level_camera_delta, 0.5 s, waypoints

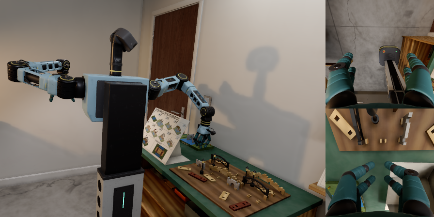R 285 457 1339, -4 100 7, -84 0 -55, 19, tips 18 -18 131, 19 18 131, -19 18 131, -19 -18 131. L -629 258 1421, 0 100 0, 86 0 51, 112, tips 19 66 131, 19 -66 131, -19 -66 131, -19 66 131. Base. Camera 567, 2 18 98, 100 -9 0

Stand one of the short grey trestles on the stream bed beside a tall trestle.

R480523404492500496501t500500500i500500500m500500500r500500500 L500500500 B500500500
